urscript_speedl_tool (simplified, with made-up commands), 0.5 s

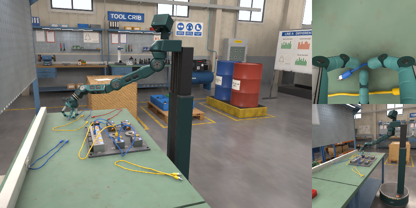R -656 556 1761, -23 97 0, 78 19 60, 19, tips 0 -18 137, 15 9 136, -15 9 136. Base. Camera 1414, 1 24 97, 100 -2 0

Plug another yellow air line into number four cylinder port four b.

speedl(in_tool([0.002, -0.003, -0.012, 0.00, 0.00, 0.00]), a=5)
rq_move(212)
set_thumb([0.000, 0.000, 0.000])
set_index([0.000, 0.000, 0.000])
set_middle([0.000, 0.000, 0.000])
set_base([0.000, 0.000, 0.000])
